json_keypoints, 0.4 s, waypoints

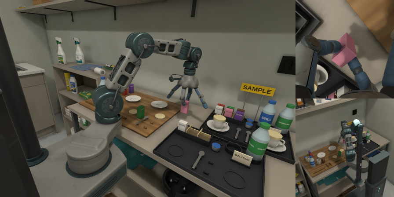R 601 -121 976, 0 0 -100, 100 3 0, 21, tips 0 -21 157, 108 0 150, 0 19 157, -111 0 149. Base. Camera -156 -414 1319, 74 55 -39, 60 -80 3
{"arm": {"points": [601.0, -120.5, 1096.3, 580.7, -121.1, 976.2, 621.9, -120.0, 976.3], "thumb": [0.0, -21.3, 157.1], "index": [108.0, 0.0, 150.4], "middle": [0.0, 18.9, 157.2], "ring": [-111.0, 0.0, 148.7]}, "base": [0.0, 0.0, 0.000]}

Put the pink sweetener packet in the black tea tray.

{"arm": {"points": [529.4, -175.1, 1133.8, 516.6, -175.3, 1013.7, 543.2, -174.8, 1013.9], "thumb": [0.0, -17.7, 155.6], "index": [107.2, 0.0, 150.8], "middle": [0.0, 13.0, 154.2], "ring": [-109.0, 0.0, 149.7]}}
